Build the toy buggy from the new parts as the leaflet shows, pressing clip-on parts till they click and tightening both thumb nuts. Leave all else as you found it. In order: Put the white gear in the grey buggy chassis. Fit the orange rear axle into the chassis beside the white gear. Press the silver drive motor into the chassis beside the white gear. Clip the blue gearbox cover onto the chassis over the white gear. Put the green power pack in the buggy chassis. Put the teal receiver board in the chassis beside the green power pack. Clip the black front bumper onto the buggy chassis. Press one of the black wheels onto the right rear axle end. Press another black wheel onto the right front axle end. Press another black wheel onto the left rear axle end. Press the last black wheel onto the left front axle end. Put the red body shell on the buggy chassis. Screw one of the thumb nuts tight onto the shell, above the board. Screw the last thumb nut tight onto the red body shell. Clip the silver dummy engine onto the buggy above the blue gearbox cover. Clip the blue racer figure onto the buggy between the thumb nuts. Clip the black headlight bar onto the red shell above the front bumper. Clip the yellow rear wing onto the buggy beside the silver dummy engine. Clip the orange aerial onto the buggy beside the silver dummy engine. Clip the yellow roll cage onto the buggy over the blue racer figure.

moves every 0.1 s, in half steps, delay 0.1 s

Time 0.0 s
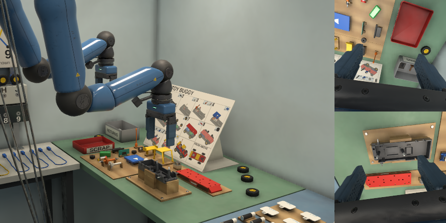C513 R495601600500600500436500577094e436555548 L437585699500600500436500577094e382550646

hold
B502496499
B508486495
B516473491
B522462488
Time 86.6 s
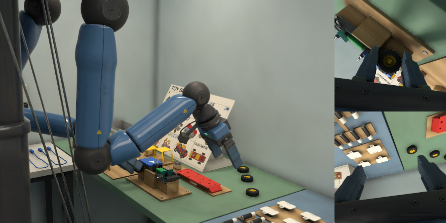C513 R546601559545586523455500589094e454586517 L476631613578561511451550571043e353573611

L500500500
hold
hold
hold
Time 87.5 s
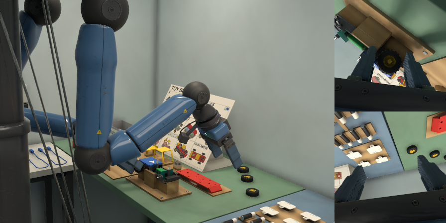C513 R546601559545586523455500589094e454586517 L476631613578561511451550571056e353573611

hold
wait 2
R504506521512514504468 L486494495500498500500
R512514544523528510500 L474486491
R519520564534540515500 L465482497502498501500
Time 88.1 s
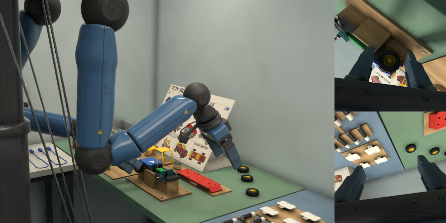C513 R547602562545586525461494592094e455586517 L474630612578561512450550571056e352572612

R523522577540546520500 L464478508502498504500
R519520569536542519500 L477478530504498508500
R515516556531536515500 L492478551506498512500
R515514551529532514500 L497474558506498515500
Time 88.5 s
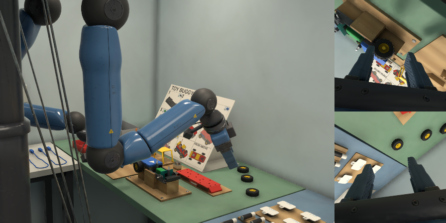C513 R552607577543584533495466594062e461586520 L468625617575565515447546571056e346568611

R519516559531536518500 L499470569510498517500
R523520572538542523500 L498466586510498520500
R525524581540548527500 L496462599510498523500
R525526584540550530500 L495460604511498526500
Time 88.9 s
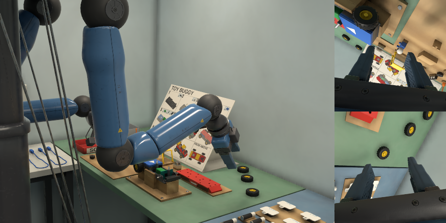C513 R556611591541581542529445578062e467586523 L467618634565573520440533573056e355571589

R524524585543548532500 L495460604511498526500
R524522585542548534500 L495460604511496526500
R525522584541546535500 L495460604511496526500
R525524584543546537500 L495458601513496527500
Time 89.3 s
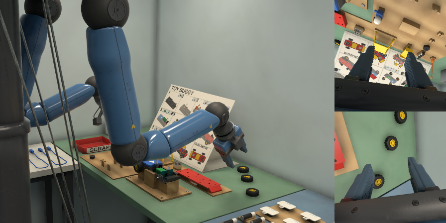C513 R562617610539576552567438541062e476584530 L467609657551582527434516574056e376580588

R525524584541546538500 L496464586510496523500
R525522584540544540500 L497472568507496518500
R524522582541542543500 L497484540504498511500
R524522582541542543500 L499494514
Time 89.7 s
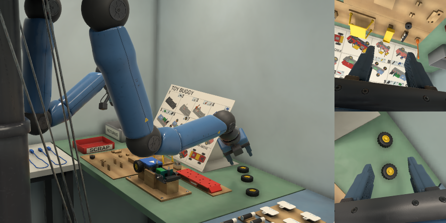C513 R568623629536570562590457496062e485581539 L466602674538586533432502573056e393585601

R523522580538542543500
R523524577537538545500
R519528562528528533500
R513532537514514518500
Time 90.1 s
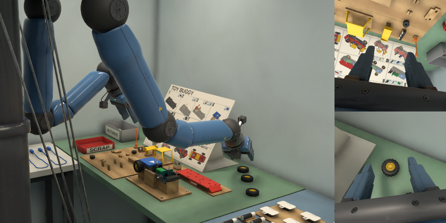C513 R573628647534563570592494461062e495574551 L466601674537587534432500573056e395586602

R505526516505504506500
hold
L498498499
hold
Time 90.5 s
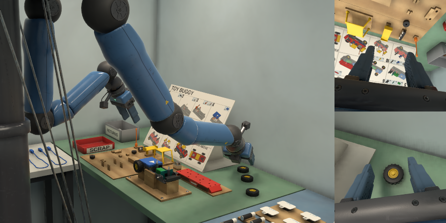C513 R574633650534562571590500457062e500569556 L466602675537587534432500573056e395586602

hold
R503510502
R506526505
R505532506
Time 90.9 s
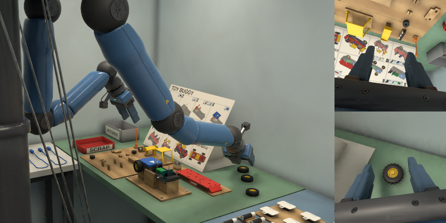C513 R575634650534561571590500457062e501569557 L466601674537587534432500573056e395586602

R504532505
R502522504
R500508500
hold
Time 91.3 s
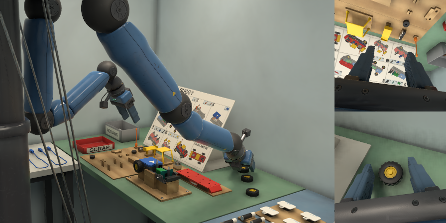C513 R575640651534561571590500457062e506563562 L466602675537587534432500573056e395586602

R498500499500502500460
R500500500500502500460
R500500500500500500460
hold
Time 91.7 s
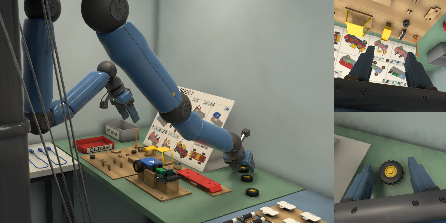C513 R575640651534561571590500457057e506563562 L466601674537587534432500573056e395586602

R500500500500500500460
R500500500500500500490
R500498500500500500490
R500498500500500500490
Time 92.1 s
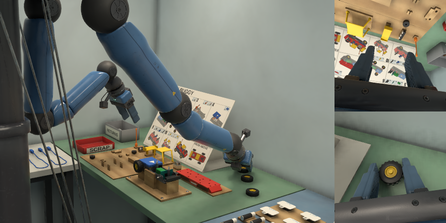C513 R575640651534561571590500457043e506563562 L466601674537587534432500573056e395586602

hold
R498500499
hold
hold
hold
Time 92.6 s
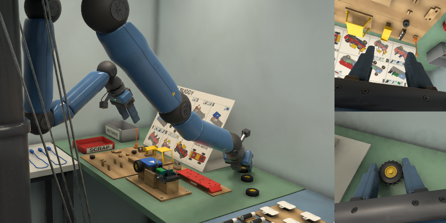C513 R575640651534561571590500457043e506563562 L466601675537587534432500573056e395586602

R500482500
R498462499498498499500
R486452489494492491500
R471448479490486483500
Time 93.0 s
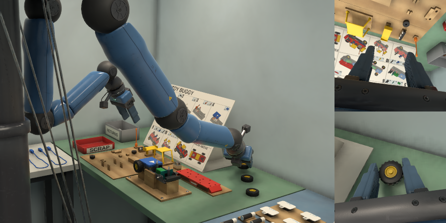C513 R575635651534562571591498458043e503566559 L466602675537587534432500573056e395586602

R458446469486480475500
R447440461481472468500
R437436453477468463500
R434436451476466462500
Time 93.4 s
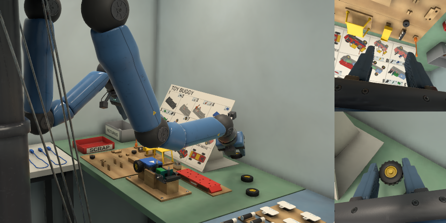C513 R565622643535564569594475476043e490577548 L466601675537587534432500573056e395586602

R430440450476464462500
R427446448476462462500
R422456444474462461500
R419468442473462463500
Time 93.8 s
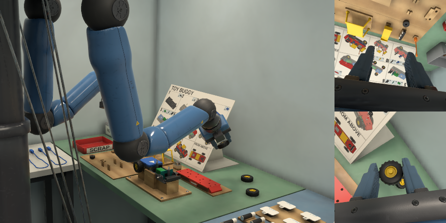C513 R549609631536566566584446508043e477583536 L466602675537587534432500573056e395586602

R417478441475462464500
R414488438475460464500
R413496436473460463500
R414500438473460465500
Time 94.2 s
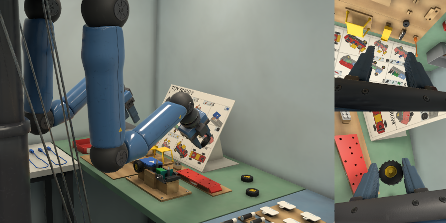C513 R530605618537569563559431541043e463586522 L466602675537587534432500573056e395586602

R414504438473460465500
R412504437473460465500
R412502437473460465500
R414502438472458467500
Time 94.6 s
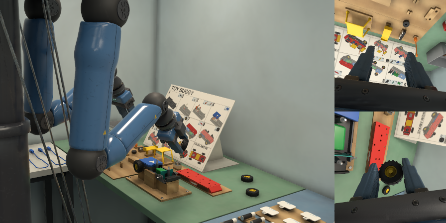C513 R511605603538571559524431568043e452584504 L466601675537587534432500573056e395586602

R414510438472458467500
R418526439474458468500
R428546446474458468500
R442568457473460470500
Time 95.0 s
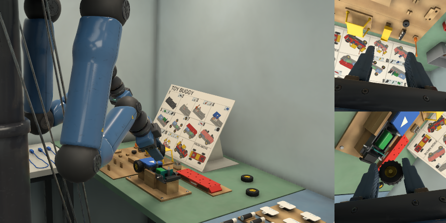C513 R493609590538574556483446583043e452577482 L466601674537587534432501573056e395586602

R457586468473460470500
R468592476474460471500
R484576488480468477500
R510540507490484490500
